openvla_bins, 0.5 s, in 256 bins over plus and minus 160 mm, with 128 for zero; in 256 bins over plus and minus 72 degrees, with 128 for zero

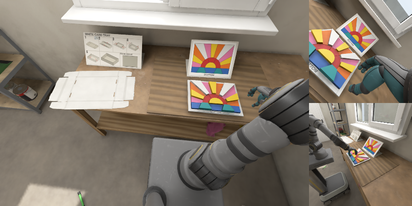R 479 -16 627, 0 51 86, 10 -86 50, 48, tips 13 9 105, 18 70 106, 3 69 105. Base. Camera 691, 0 -51 -86

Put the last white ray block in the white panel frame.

done
